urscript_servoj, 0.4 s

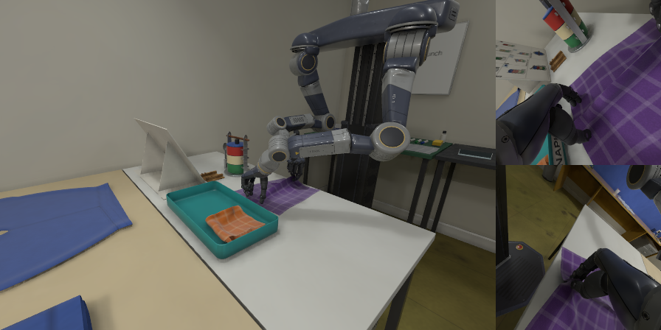R joints 22 -22 -24 109 28 -90 -93, 238 -57 43, 0 0 -100, -4 100 0, 0, tips 15 38 125, 24 47 125, 6 48 126, -10 43 56, -22 41 51. L joints 17 34 -70 65 61 -52 -58, 450 -48 15, 8 0 -100, -4 100 0, 58, tips 15 -10 125, 23 -83 125, 6 -84 125, -10 -40 66, -22 -40 59. Torso joints 671. Base. Camera 901 588 399, -52 -79 -32, -84 55 0
servoj([0.3926, -0.3913, -0.4166, 1.8965, 0.4915, -1.5681, -1.6261]) # right
rq_move(255) # right
set_thumb([0.015, 0.038, 0.125]) # right
set_index([0.024, 0.047, 0.125]) # right
set_middle([0.006, 0.048, 0.126]) # right
set_ring([-0.010, 0.043, 0.056]) # right
set_little([-0.022, 0.041, 0.051]) # right
servoj([0.3003, 0.5970, -1.2255, 1.1382, 1.0576, -0.9161, -1.0117]) # left
rq_move(100) # left
set_thumb([0.015, -0.010, 0.125]) # left
set_index([0.023, -0.083, 0.125]) # left
set_middle([0.006, -0.084, 0.125]) # left
set_ring([-0.010, -0.040, 0.066]) # left
set_little([-0.022, -0.040, 0.059]) # left
set_torso([0.671])
set_base([0.000, 0.000, 0.0000])

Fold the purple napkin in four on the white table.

servoj([0.3928, -0.3902, -0.4167, 1.8955, 0.4919, -1.5685, -1.6259]) # right
rq_move(254) # right
set_thumb([0.022, 0.083, 0.097]) # right
set_index([0.016, 0.026, 0.113]) # right
set_middle([0.003, 0.026, 0.110]) # right
set_little([-0.021, 0.041, 0.051]) # right
servoj([0.2964, 0.5934, -1.2245, 1.1299, 1.0583, -0.9083, -1.0178]) # left
rq_move(117) # left
set_thumb([0.015, -0.014, 0.125]) # left
set_index([0.023, -0.078, 0.126]) # left
set_middle([0.006, -0.079, 0.125]) # left
set_little([-0.021, -0.040, 0.059]) # left
set_base([0.000, 0.000, -0.0002])
